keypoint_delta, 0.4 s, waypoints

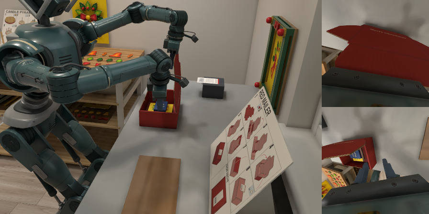R 7 463 954, 3 90 43, -5 43 -90, 41. L 51 405 1205, -12 99 1, -12 0 -99, 0. Base. Camera 1408, 1 45 89, 100 -2 0

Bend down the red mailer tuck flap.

R576495485463498489475468565 L428556509573498492573498492 B500500500
